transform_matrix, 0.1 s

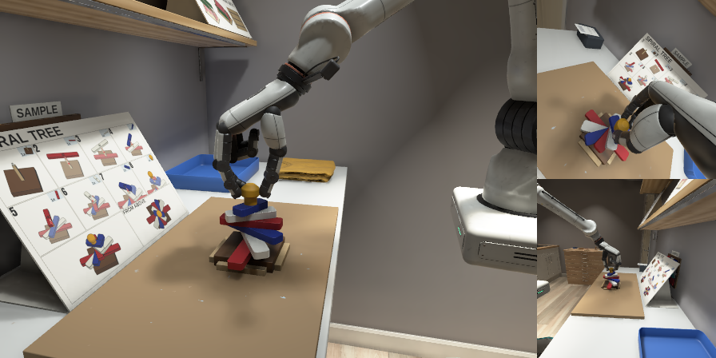R 568 324 159, -1 -1 -100, 91 42 -1, 24, tips 29 41 177, 27 92 179, 3 80 176, -14 59 87, -31 57 79. Base. Camera 310 901 354, 35 -90 -28, -93 -36 0
matrix: -0.421 0.907 -0.006 0.568 0.907 0.421 -0.005 0.324 -0.002 -0.007 -1.000 0.159; gripper: 0.024; thumb: 0.029 0.041 0.177; index: 0.027 0.092 0.179; middle: 0.003 0.080 0.176; ring: -0.014 0.059 0.087; little: -0.031 0.057 0.079
base: 0.000 0.000 0.000

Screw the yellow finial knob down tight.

matrix: -0.420 0.907 -0.006 0.569 0.907 0.420 -0.005 0.324 -0.002 -0.007 -1.000 0.159; gripper: 0.030; thumb: 0.026 0.038 0.177; index: 0.032 0.093 0.178; middle: 0.002 0.086 0.177; little: -0.030 0.057 0.079
